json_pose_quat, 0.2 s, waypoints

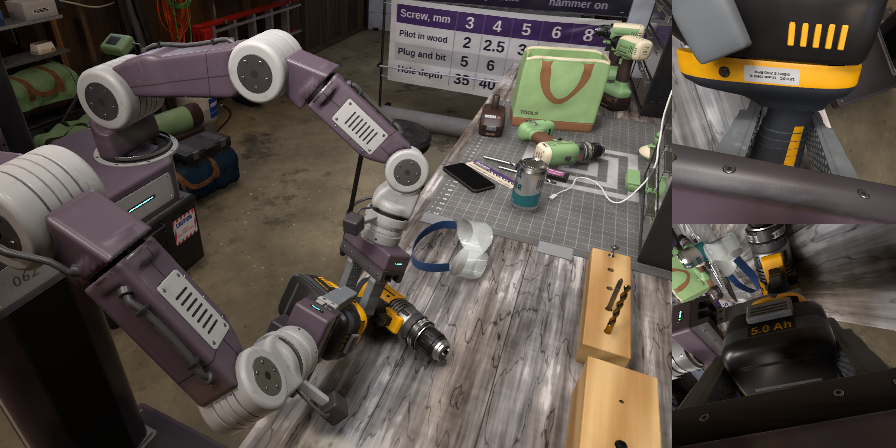R 521 87 123, -7 88 -46, -22 -46 -86, 78. L 513 155 67, -17 -38 -91, -85 52 -6, 43. Camera 754 -369 638, -38 74 -56, 89 45 0
{"right": {"position": [0.521, 0.087, 0.123], "rotation": [0.512, -0.851, 0.077, 0.085], "gripper": 0.078}, "left": {"position": [0.513, 0.155, 0.067], "rotation": [0.168, 0.472, -0.856, 0.129], "gripper": 0.043}}

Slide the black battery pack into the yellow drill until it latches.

{"right": {"position": [0.516, 0.088, 0.124], "rotation": [0.518, -0.848, 0.079, 0.082], "gripper": 0.088}, "left": {"position": [0.512, 0.156, 0.068], "rotation": [0.166, 0.471, -0.857, 0.129], "gripper": 0.033}}
